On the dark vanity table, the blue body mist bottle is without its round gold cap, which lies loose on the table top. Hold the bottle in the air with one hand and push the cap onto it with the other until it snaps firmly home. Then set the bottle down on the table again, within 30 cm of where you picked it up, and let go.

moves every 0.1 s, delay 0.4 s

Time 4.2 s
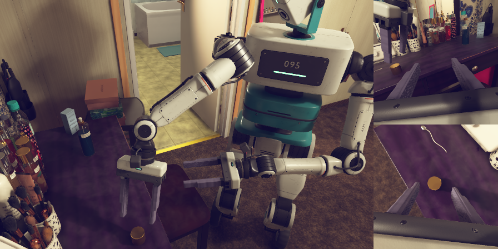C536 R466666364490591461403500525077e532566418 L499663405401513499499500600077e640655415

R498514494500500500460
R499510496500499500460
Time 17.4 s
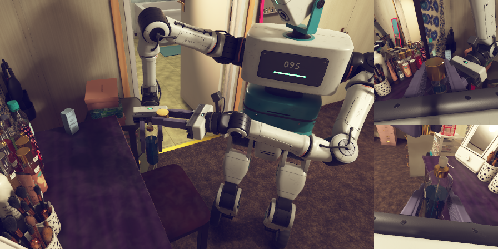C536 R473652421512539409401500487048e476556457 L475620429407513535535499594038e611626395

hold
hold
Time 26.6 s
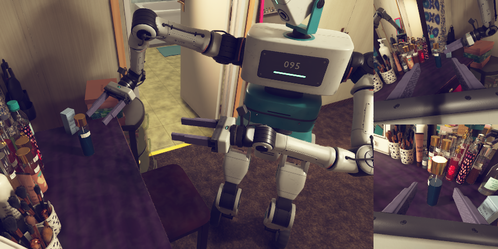C536 R411650466446539425419500558087e465561479 L493626421407512533534500594077e630632390

hold
hold
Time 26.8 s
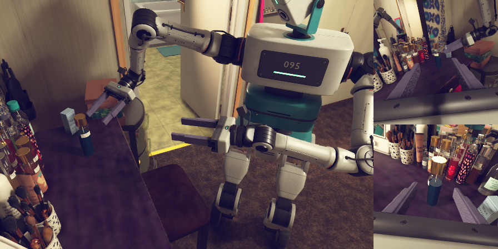C536 R411650466446539425419500558087e465562479 L493626421407512533534500594077e630632390

hold
hold
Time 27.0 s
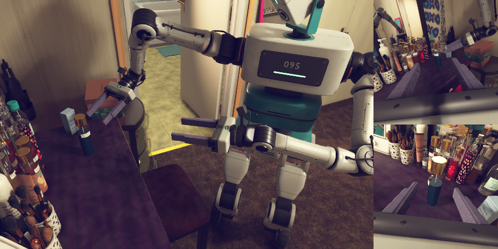C536 R411650466446539425419500558087e465562479 L493626421406512533534500594077e630632390

hold
hold
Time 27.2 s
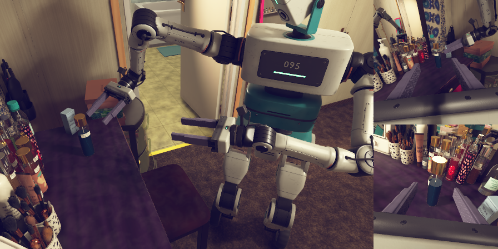C536 R411650466446539425419500558087e465562479 L493626421406512533534500594077e630632390

hold
hold
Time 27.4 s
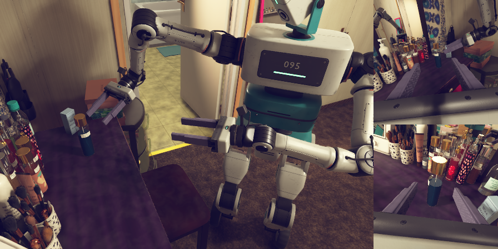C536 R411650466446539425419500558087e465562479 L493626421406512533534500594077e630632390

done
